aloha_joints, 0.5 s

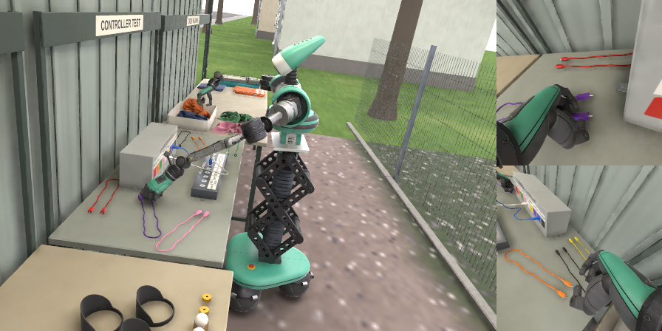R joints 76 79 -74 81 120 -65 -31, 492 -409 1035, -15 25 -96, 87 50 -1, 12, tips 17 28 106, 18 66 108, 6 44 74, -10 40 66, -21 39 60. L joints 73 58 -104 55 69 -23 68, 596 523 824, 19 -21 -96, -74 -67 0, 11, tips 17 -28 106, 18 -66 107, 6 -43 74, -10 -40 66, -21 -39 59. Torso joints 320. Base. Camera 249 2080 1646, -3 -93 -36, -99 -2 13
[1.273, 1.011, -1.813, 0.961, 1.202, -0.393, 1.193, 0.12, 0.017, -0.028, 0.106, 0.018, -0.066, 0.107, 0.006, -0.043, 0.074, -0.010, -0.040, 0.066, -0.021, -0.039, 0.059, 1.329, 1.373, -1.289, 1.408, 2.087, -1.127, -0.535, 0.12, 0.017, 0.028, 0.106, 0.018, 0.066, 0.108, 0.006, 0.044, 0.074, -0.010, 0.040, 0.066, -0.021, 0.039, 0.060, 0.320, 0.000, 0.000, 0.000]

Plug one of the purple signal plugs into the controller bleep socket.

[1.246, 0.979, -1.808, 0.912, 1.235, -0.372, 1.161, 0.05, 0.017, -0.031, 0.106, 0.019, -0.059, 0.108, 0.006, -0.043, 0.075, -0.010, -0.040, 0.067, -0.021, -0.040, 0.059, 1.330, 1.370, -1.290, 1.407, 2.085, -1.128, -0.533, 0.13, 0.016, 0.028, 0.106, 0.018, 0.066, 0.108, 0.006, 0.044, 0.074, -0.010, 0.040, 0.066, -0.022, 0.039, 0.059, 0.320, 0.000, 0.000, 0.000]
